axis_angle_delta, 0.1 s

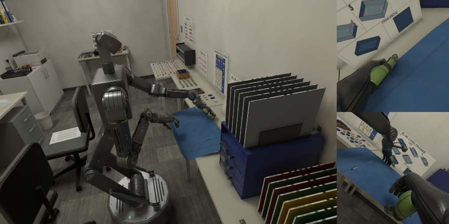R 343 -9 73, 37 6 -93, 92 14 37, 32, tips 15 19 124, 21 65 126, 2 67 125, -12 64 121, -28 69 110. L 607 81 5, -12 -18 -98, -96 26 7, 0, tips 64 -96 80, 23 -80 105, 5 -84 111, -14 -78 106, -32 -68 91. Base. Camera 180 -1101 834, 11 86 -50, 98 -19 -10

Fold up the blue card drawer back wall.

right position: 1.3 -0.2 0.6; rotation: -0.20 0.43 0.88 8.6; gripper: 6.6; thumb: 0.0 -1.5 0.0; index: 0.0 1.7 0.0; middle: 0.1 1.6 0.0; ring: 0.0 1.6 0.1; little: 0.1 1.4 -0.1
left position: -0.2 0.0 -0.2; rotation: 0.00 1.00 -0.03 0.5; thumb: -0.1 0.0 0.0; index: 0.0 0.0 0.0; middle: 0.0 0.0 0.1; ring: 0.0 0.0 0.0; little: 0.0 0.0 0.0
base: 0.0 0.0 0.0
